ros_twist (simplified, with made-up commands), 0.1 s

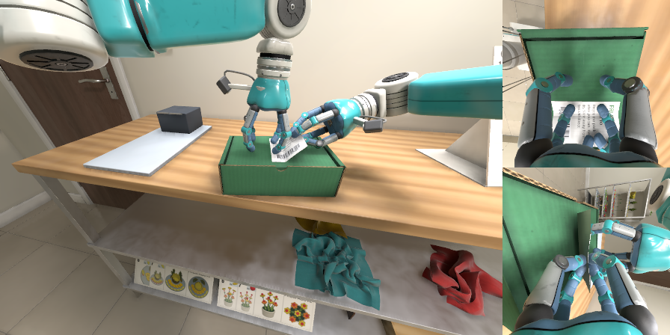R 528 -7 99, -30 88 -37, 63 47 61, 4, tips 0 -8 122, 10 0 124, 0 9 124, -8 0 122. L 504 63 86, -1 9 -100, 59 81 6, 56, tips 0 35 123, 34 0 123, 0 -35 123, -33 0 122. Base. Head 12 32. Camera 164 19 233, 83 18 -53, 21 -98 0

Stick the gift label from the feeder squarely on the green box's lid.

right_twist: {linear: {x: -0.002, y: -0.005, z: 0.005}, angular: {x: 0.00, y: 0.00, z: 0.00}}
right_gripper: {position: 0.026}
right_thumb: {thumb_x: 0.000, thumb_y: -0.104, thumb_z: -0.003}
right_index: {index_x: 0.087, index_y: 0.000, index_z: -0.011}
right_middle: {middle_x: 0.000, middle_y: 0.107, middle_z: -0.021}
right_ring: {ring_x: -0.104, ring_y: 0.000, ring_z: -0.003}
left_twist: {linear: {x: 0.000, y: 0.000, z: 0.000}, angular: {x: 0.00, y: 0.00, z: 0.00}}
left_gripper: {position: 0.056}
left_thumb: {thumb_x: 0.000, thumb_y: 0.000, thumb_z: 0.000}
left_index: {index_x: 0.000, index_y: 0.000, index_z: 0.000}
left_middle: {middle_x: 0.000, middle_y: 0.000, middle_z: 0.000}
left_ring: {ring_x: 0.000, ring_y: 0.000, ring_z: 0.000}
cmd_vel: {linear: {x: 0.000, y: 0.000}, angular: {z: 0.00}}
head: {pan: 0.00, tilt: 0.00}
